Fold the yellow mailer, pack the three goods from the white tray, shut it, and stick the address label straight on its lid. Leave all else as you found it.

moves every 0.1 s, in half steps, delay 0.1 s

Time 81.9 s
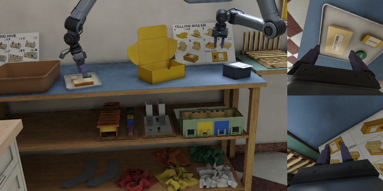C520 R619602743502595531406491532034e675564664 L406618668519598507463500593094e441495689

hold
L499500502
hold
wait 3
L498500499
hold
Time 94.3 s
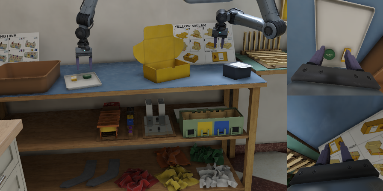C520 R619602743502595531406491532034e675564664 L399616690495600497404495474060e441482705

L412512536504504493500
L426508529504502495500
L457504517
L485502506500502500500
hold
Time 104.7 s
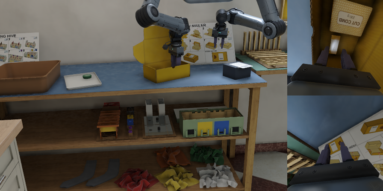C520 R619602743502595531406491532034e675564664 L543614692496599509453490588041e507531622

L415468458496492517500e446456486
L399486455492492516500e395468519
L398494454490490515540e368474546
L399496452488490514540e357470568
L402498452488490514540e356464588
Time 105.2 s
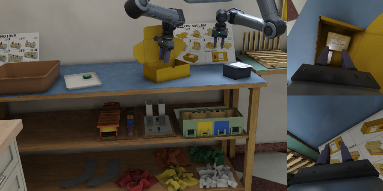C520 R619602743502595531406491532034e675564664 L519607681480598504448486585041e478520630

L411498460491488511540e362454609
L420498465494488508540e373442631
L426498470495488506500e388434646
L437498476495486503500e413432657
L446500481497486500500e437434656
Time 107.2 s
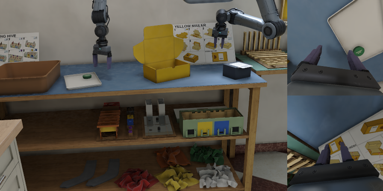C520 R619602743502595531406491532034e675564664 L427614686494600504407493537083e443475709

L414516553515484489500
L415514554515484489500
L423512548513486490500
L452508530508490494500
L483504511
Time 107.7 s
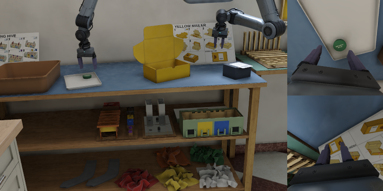C520 R619602743502595531406491532034e675564664 L405618701503599516403500522083e441484701

L496502505
hold
hold
hold
L499520502
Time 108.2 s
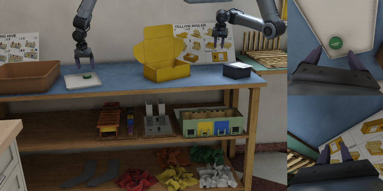C520 R619602743502595531406491532034e675564664 L404618702504599517402500521083e441484701

L499542502
L502550501
L500548500500500500497
L499538502502500501497
L502526501500500500497
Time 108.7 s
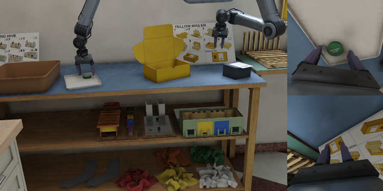C520 R619602743502595531406491532034e675564664 L404630702504598517402500521083e441495694

L500514500500500500500
L500504500500500500497
L500500500500500500497
hold
L500500500500500500497
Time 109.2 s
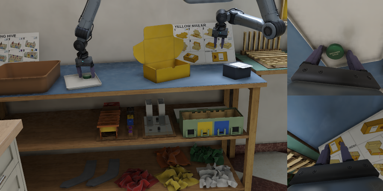C520 R619602743502595531406491532034e675564664 L404632702504598517402500521077e441496694

hold
L500500500500500500497
hold
L500500500500500500497
hold
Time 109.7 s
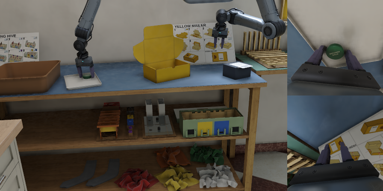C520 R619602743502595531406491532034e675564664 L404632702504598517402500521068e441496694

L500500500500500500497
hold
L500500500500500500497
hold
L500500500500500500497
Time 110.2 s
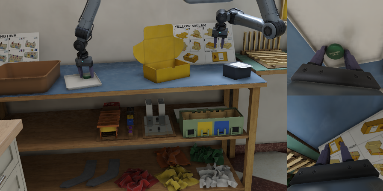C520 R619602743502595531406491532034e675564664 L404632702504598517402500521062e441496694

hold
L500500500500500500497
hold
L504480498499500502497
L511440493499498502500
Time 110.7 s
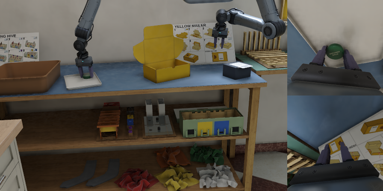C520 R619602743502595531406492532034e675564664 L405630702503599517402500521055e441494695

L528424482496494505497
L558442465494488508497
L582468451492486509497e508450546
L589480447489484509497
L586482447489484509497
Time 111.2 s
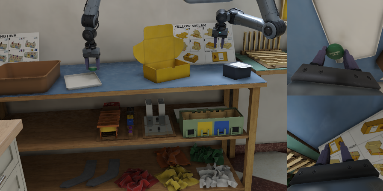C520 R619602743502595531406492532034e675564664 L421616691494599510401493511055e442477708

L586482447491484511497
L589484447488484511497
L589484447488484511497
L588482448491486511497
L586482447489486509497
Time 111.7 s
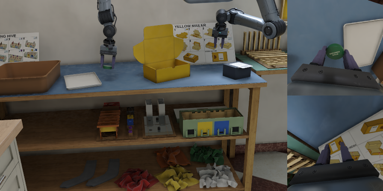C520 R619602743502595531406491532034e675564664 L445611676482598499402482497055e443475709

L588482448489484509497
L591484451491482511497
L593486460494482510500
L598490483499482507500
L600494505505480507500
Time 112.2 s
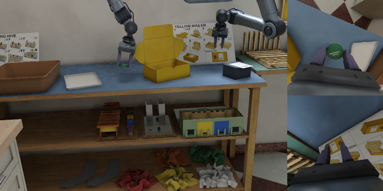C520 R619602743502595531406491532034e675564664 L471607665475596489406473482055e441483701

L601498522510480506497
L592500527513482503500
L575500526512486502497
L561502527512490502497
L556504526510492501497e550600380
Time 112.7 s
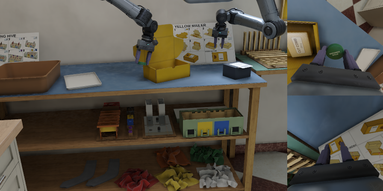C520 R619602743502595531406491532034e675564664 L495606672474596494411473464055e444508678

L546504523507494498497e559560370
Re503500500 L530502520506496499497e561526371
L522500521507498501497e566514381
L526502525508498499497e573512394
L529502524507498498497e576516409
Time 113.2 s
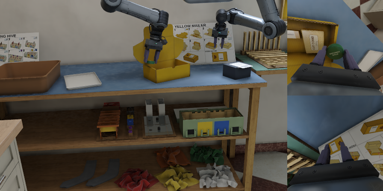C520 R619602743502595531406491532034e676564664 L506607678476597498412477459055e461517646

L543502536509498495497e597530415
L566504555512498492497e625554416
L583506566513498487497e643564435
L589502572514498486500e645560457
L584498571516498487500e645548470
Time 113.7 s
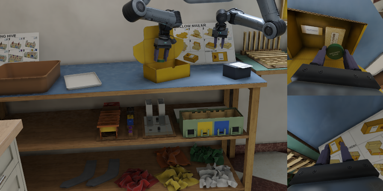C520 R619602743502595531406492532034e676564664 L524608693485599508411490455055e496531626

L581498568516498487500e646528478
L560500550511498491500e612510484
L529500524e560498490
L508498506501500498500e523492491
L500498500501500498500e513490490
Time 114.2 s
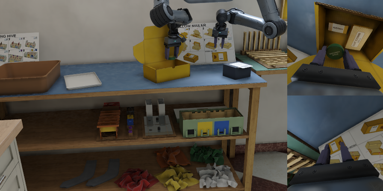C520 R619602743502595531406491532034e676563665 L537608703491598515412499453055e521534622

Le511492493
hold
L500500500
hold
hold
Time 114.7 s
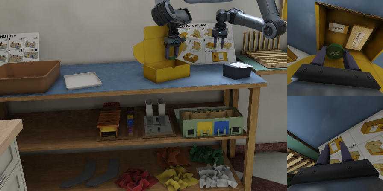C520 R619602743502595531406491532034e675564664 L537608703492598516412500453055e522533621

L500524500
L500560500
L497580500500502500500e399524533
L497586500e410522536
L499574502e451512524
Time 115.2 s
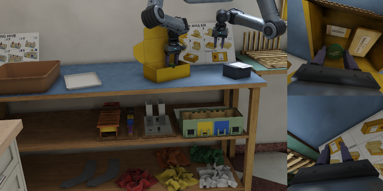C520 R619602743502595531406491532034e675564664 L537624703491598515411499454055e506538627

L503556500500500497510e481506513
L501534498500500500509e492504506
L498512499500500500500e497502503
hold
hold
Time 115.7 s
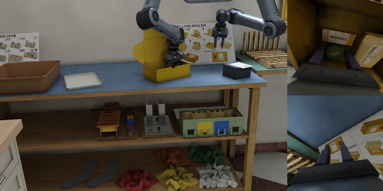C520 R619602743502595531406491532034e676564664 L537632703492598515411500454065e503539629

hold
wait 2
L500468500
L502436501
L500428500
L500430500500500500472
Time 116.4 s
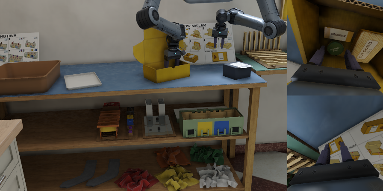C520 R619602743502595531406491532034e675564664 L537623703492598515411500454064e505537627

L500432500
L501440498e576490478
L500462500e572486479
L500484500e547488487
hold
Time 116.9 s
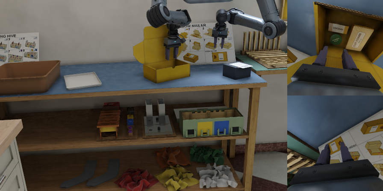C520 R619602743502595531406492532034e676564664 L537608703492599515411500454036e520534622

L500498500
hold
L500500500
hold
hold
R500496500 L500496500
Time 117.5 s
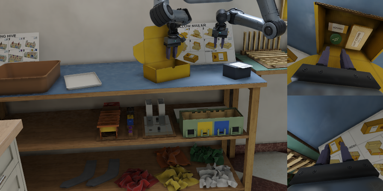C520 R619602743502595531406491532034e676564664 L537608703492598515411500454036e520534622

R500486500e500486500 L500486500e503486500
R500472500e503470503 L500472500e500470500
R500460500e498460499 L500460500e504462501
R500450500e488462490 L500450500e514460499
R500454500e491462492 L500454500e511460499
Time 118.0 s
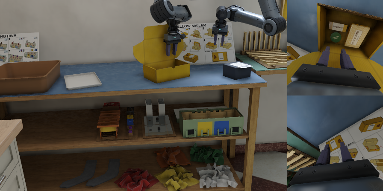C520 R619595743502595531406491532034e674556663 L537600703492598515411500454036e523526621

R500462500e500462500 L500462500e503462500
R500464500e502462501 L500464500e499462502
R500460500e498460499 L500460500e502462501
R500462500e502460501 L500460500e500462500
R500462500e503460503 L502462501e499462502
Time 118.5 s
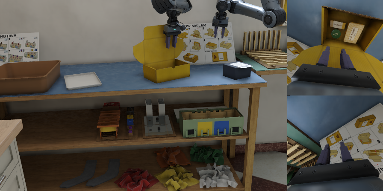C520 R619583743502595531406491532034e673546663 L537588703492599515411500454036e523515621

R500460500e500460500 L500462500e500460500
R500462500e502460501 L500462500e497460500
R500472500e512458510 L500470500e486462501
R500486500e517470511 L500486500e485474503
Le493492502
